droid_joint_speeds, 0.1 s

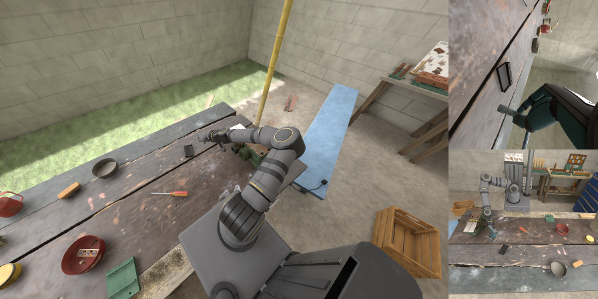R joints 83 69 62 108 14 1 -149, 550 -173 901, 64 -34 -69, 50 86 3, 0, tips 13 31 104, 14 49 105, 6 38 53. Torso joints 593. Base. Head -38 52. Camera -1 111 1559, 49 -39 -78, -62 -78 0

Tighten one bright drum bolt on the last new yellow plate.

[-0.11, 0.40, -0.05, -0.31, -0.27, 0.04, -0.19, 1.00, 0.000, 0.000, 0.000, 0.000, 0.000, 0.000, 0.000, 0.000, 0.000, 0.001, 0.000, 0.000, 0.00, 0.00, 0.00]
